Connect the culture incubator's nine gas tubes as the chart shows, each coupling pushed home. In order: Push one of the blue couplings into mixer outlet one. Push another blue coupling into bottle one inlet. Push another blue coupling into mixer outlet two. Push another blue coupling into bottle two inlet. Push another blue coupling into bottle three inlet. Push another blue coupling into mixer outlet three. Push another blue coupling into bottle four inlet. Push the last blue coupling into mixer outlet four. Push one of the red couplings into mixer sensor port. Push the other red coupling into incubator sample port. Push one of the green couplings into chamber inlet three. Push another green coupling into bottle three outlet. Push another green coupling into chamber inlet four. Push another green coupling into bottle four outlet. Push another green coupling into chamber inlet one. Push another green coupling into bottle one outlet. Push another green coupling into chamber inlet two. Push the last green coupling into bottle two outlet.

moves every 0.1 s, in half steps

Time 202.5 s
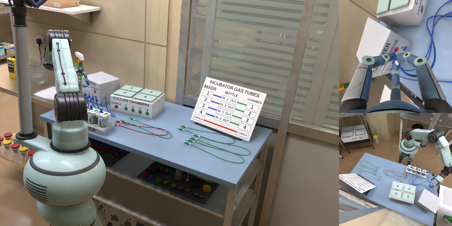C525 R388683746564562545458578453008t500487645i509506645m490506645e380597652

R499596494500480484500
R512586492500482487500
R518568491499486492500
R518554491498490493500
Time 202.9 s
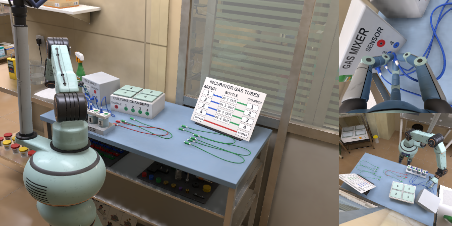C525 R389701745563556553472581448008t500487645i510506645m490506645e378605656

R514542493498492493500
R511528496500494497500
R508516496501496498500
R504506498t500517490i477486483m524485482
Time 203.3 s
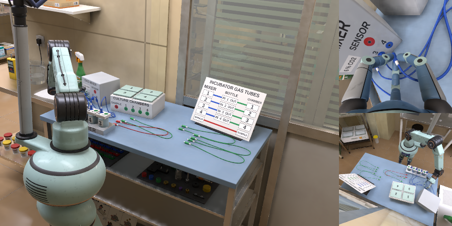C525 R392708744563554556477582447008t500487645i510506645m490506645e378609658

hold
hold
hold
R502500501
R505500504
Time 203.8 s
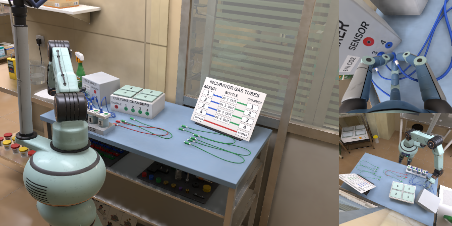C525 R392708744563554556477582447008t500487645i510505645m489505645e378609658

R506502508
R508502509501502498500
R508502506
R508502506501500498500
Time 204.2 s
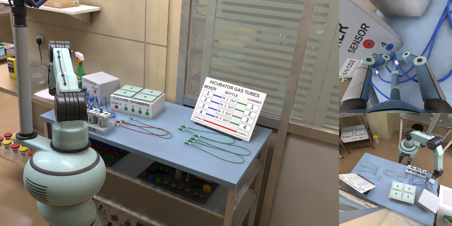C525 R394708745564553556477582448008t500487645i510505645m489505645e379610659

R508502509503500497500
R508502509
R508502506
R508502506
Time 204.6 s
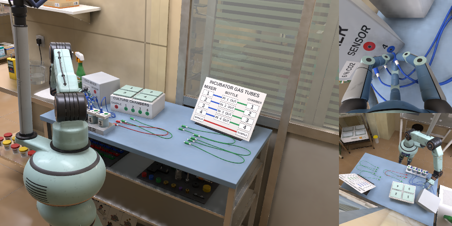C525 R395708747564552557479583448008t500487645i510505645m489505645e380611659

R509502508
R509500508
R506500508
R505500507
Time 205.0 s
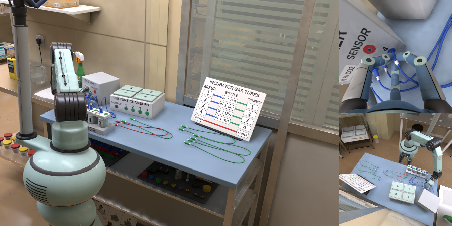C525 R397709748564552557479583448007t500487645i510505645m489505645e381612660

R506500505
R508502506
R506504508
R508504509501502498500
